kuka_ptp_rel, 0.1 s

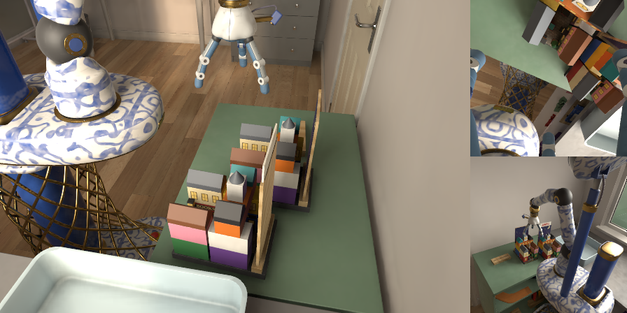R joints -49 14 -58 116 12 57 84, 434 -22 314, 1 -3 -100, -15 -99 3, 142, tips 0 -82 147, 71 41 147, -71 41 147. Torso joints 585. Base. Camera 487 -688 649, -7 76 -65, 100 8 -1

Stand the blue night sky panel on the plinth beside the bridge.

PTP_REL {A1 0.06, A2 0.00, A3 0.03, A4 0.13, A5 0.02, A6 -0.14, A7 -0.07}
